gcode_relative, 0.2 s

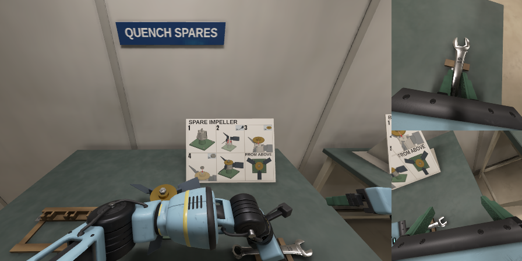R 488 -376 184, 57 0 -82, 0 -100 0, 110. L 436 -199 21, 9 -57 -82, -99 -15 0, 20. Base. Head 7 27. Camera 195 11 523, 88 11 -45, 12 -99 0

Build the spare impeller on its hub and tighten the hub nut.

T2 G91 G1 X0.0 Y-0.5 Z-0.7 A-0.2 B-0.1 C0.0 S40.0
